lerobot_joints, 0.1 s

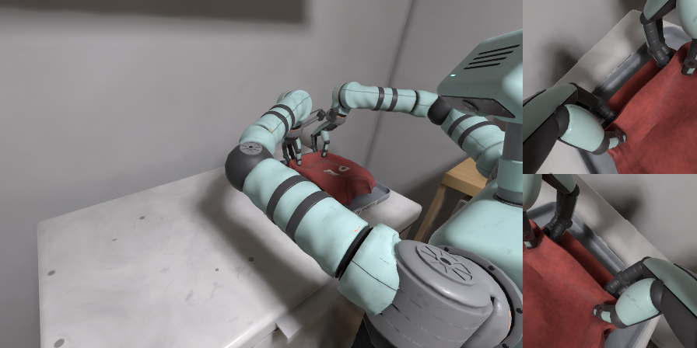R joints 108 64 -76 91 124 -89 76, 594 -148 64, -39 16 -90, 92 11 -38, 7, tips 14 30 104, 18 50 105, 3 49 105. L joints 110 35 -68 75 116 -96 90, 596 -36 64, -40 -16 -90, -91 16 37, 7, tips 14 -30 104, 18 -50 105, 3 -49 105. Torso joints 119. Base. Camera 101 497 447, 67 -53 -51, -60 -80 5
{"right_j1.pos": 107.8, "right_j2.pos": 64.2, "right_j3.pos": -75.9, "right_j4.pos": 90.9, "right_j5.pos": 123.9, "right_j6.pos": -88.6, "right_j7.pos": 76.1, "right_grip.pos": 8, "right_thumb_x.pos": 14.2, "right_thumb_y.pos": 30.2, "right_thumb_z.pos": 104.2, "right_index_x.pos": 17.9, "right_index_y.pos": 49.7, "right_index_z.pos": 105.1, "right_middle_x.pos": 3.3, "right_middle_y.pos": 49.2, "right_middle_z.pos": 105.3, "left_j1.pos": 109.6, "left_j2.pos": 34.7, "left_j3.pos": -68.1, "left_j4.pos": 74.6, "left_j5.pos": 116.5, "left_j6.pos": -96.1, "left_j7.pos": 90.0, "left_grip.pos": 9, "left_thumb_x.pos": 13.8, "left_thumb_y.pos": -30.2, "left_thumb_z.pos": 104.1, "left_index_x.pos": 17.8, "left_index_y.pos": -50.1, "left_index_z.pos": 105.2, "left_middle_x.pos": 3.0, "left_middle_y.pos": -49.5, "left_middle_z.pos": 104.6, "t1.pos": 118.7, "forward.pos": 0.0, "left.pos": 0.0, "turn_left.pos": 0.0}

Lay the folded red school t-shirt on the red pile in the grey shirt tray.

{"right_j1.pos": 107.2, "right_j2.pos": 64.8, "right_j3.pos": -75.4, "right_j4.pos": 92.3, "right_j5.pos": 120.8, "right_j6.pos": -86.5, "right_j7.pos": 76.2, "right_grip.pos": 22, "right_thumb_x.pos": 12.2, "right_thumb_y.pos": 21.2, "right_thumb_z.pos": 104.2, "right_index_x.pos": 17.9, "right_index_y.pos": 56.7, "right_index_z.pos": 105.1, "right_middle_x.pos": 3.3, "right_middle_y.pos": 57.2, "right_middle_z.pos": 105.3, "left_j1.pos": 109.3, "left_j2.pos": 35.2, "left_j3.pos": -68.0, "left_j4.pos": 76.2, "left_j5.pos": 113.4, "left_j6.pos": -94.5, "left_j7.pos": 90.2, "left_grip.pos": 25, "left_thumb_x.pos": 11.8, "left_thumb_y.pos": -20.2, "left_thumb_z.pos": 104.1, "left_index_x.pos": 17.8, "left_index_y.pos": -58.0, "left_index_z.pos": 105.2, "left_middle_x.pos": 4.0, "left_middle_y.pos": -58.4, "left_middle_z.pos": 104.6, "t1.pos": 118.7, "forward.pos": 0.0, "left.pos": -0.1, "turn_left.pos": 0.0}
